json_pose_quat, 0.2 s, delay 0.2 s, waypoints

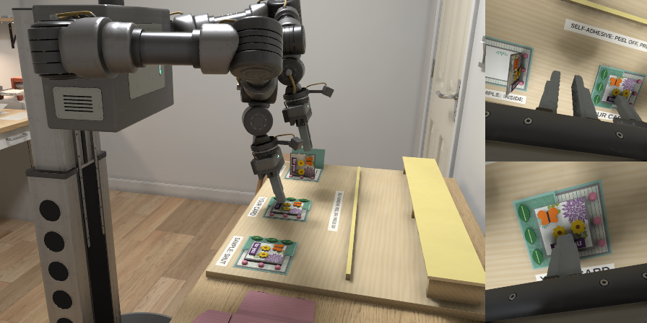R 476 -4 46, 31 -1 -95, -4 -100 0, 0. L 528 145 146, 26 -1 -97, -4 -100 0, 18. Base. Camera 603 -1050 474, -20 93 -30, 98 21 0
{"right": {"position": [0.476, -0.004, 0.046], "rotation": [0.004, 0.988, -0.018, 0.155], "gripper": 0.000}, "left": {"position": [0.528, 0.145, 0.146], "rotation": [0.003, 0.991, -0.020, 0.130], "gripper": 0.018}, "base": [0.000, 0.000, 0.000]}

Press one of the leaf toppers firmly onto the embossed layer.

{"right": {"position": [0.433, 0.004, 0.052], "rotation": [0.003, 0.997, -0.018, 0.072]}, "left": {"position": [0.528, 0.145, 0.147], "rotation": [0.001, 0.991, -0.020, 0.134]}, "base": [0.000, 0.000, 0.001]}
